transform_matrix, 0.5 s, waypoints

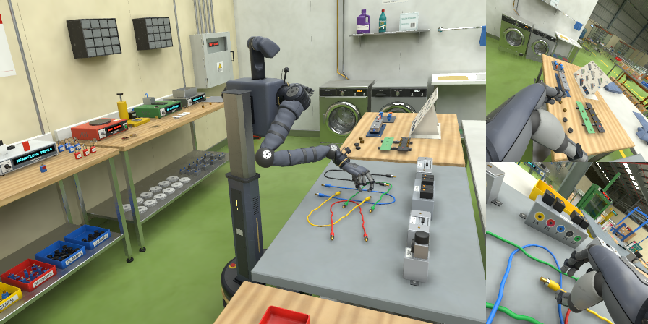R 94 -572 56, 2 -29 -96, 4 -96 29, 32, tips 15 23 124, 24 70 125, 6 71 125, -10 40 66, -21 39 60. L 480 4 386, 38 -81 -45, -91 -42 -2, 96, tips 15 12 123, 21 -106 124, 4 -106 125, -13 -107 122, -28 -104 102. Base. Camera -1370 -1366 778, 64 69 -33, 71 -70 -8
right matrix: 0.999 0.041 0.023 0.094 0.045 -0.957 -0.287 -0.572 0.010 0.288 -0.958 0.056; gripper: 0.032; thumb: 0.015 0.023 0.124; index: 0.024 0.070 0.125; middle: 0.006 0.071 0.125; ring: -0.010 0.040 0.066; little: -0.021 0.039 0.060
left matrix: 0.169 -0.909 0.380 0.480 -0.413 -0.416 -0.810 0.004 0.895 -0.020 -0.446 0.386; gripper: 0.096; thumb: 0.015 0.012 0.123; index: 0.021 -0.106 0.124; middle: 0.004 -0.106 0.125; ring: -0.013 -0.107 0.122; little: -0.028 -0.104 0.102
base: 0.000 0.000 0.000

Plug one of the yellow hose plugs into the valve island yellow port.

right matrix: 1.000 0.031 0.003 0.097 0.031 -0.970 -0.243 -0.599 -0.005 0.243 -0.970 0.050; gripper: 0.025; thumb: 0.015 0.027 0.124; index: 0.024 0.068 0.125; middle: 0.006 0.069 0.125; ring: -0.010 0.040 0.067; little: -0.021 0.039 0.059
left matrix: 0.168 -0.909 0.381 0.480 -0.413 -0.416 -0.810 0.004 0.895 -0.021 -0.446 0.386
